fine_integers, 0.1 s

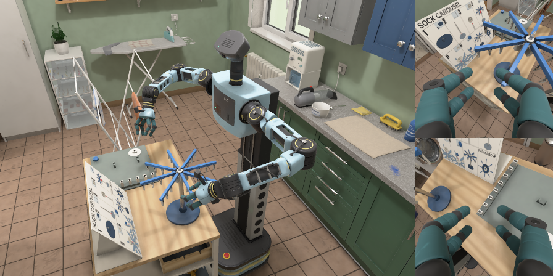R 470 -223 267, 40 44 -80, 48 -85 -22, 40, tips 19 -28 131, 19 28 131, -19 28 131, -19 -28 131. L 477 368 330, 38 -67 -64, -87 -49 0, 34, tips 18 25 131, 19 -25 131, -19 -25 131, -19 25 131. Base. Camera 792 1107 1155, -38 -73 -57, -88 47 -1
47012,-22329,26703,-26138,-5970,-7338,4004,1858,-2808,13081,1857,2816,13138,-1857,2809,13086,-1857,-2786,13080,47663,36819,33031,21738,-12676,10102,3423,1828,2532,13058,1857,-2511,13116,-1857,-2471,13111,-1857,2481,13080,0,0,0

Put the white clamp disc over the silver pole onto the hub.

47979,-27840,22740,-27547,-3528,-7985,3991,1858,-2812,13077,1857,2824,13132,-1857,2785,13079,-1857,-2754,13070,47678,36840,33022,21752,-12683,10099,3445,1825,2532,13061,1857,-2529,13148,-1857,-2422,13096,-1857,2503,13084,8,10,-1
